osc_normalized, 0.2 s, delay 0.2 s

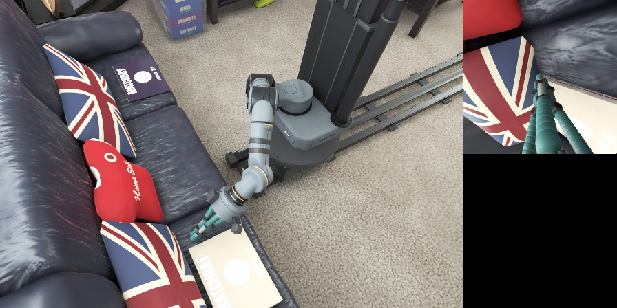R 679 334 461, 76 4 -65, -56 -47 -68, 2. Base. Camera 732 663 1443, -26 -48 -84, -88 47 1

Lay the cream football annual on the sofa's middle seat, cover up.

[-0.017, 0.028, -0.057, 0.000, 0.000, 0.000, 1.00, 0.000, 0.000, 0.000]
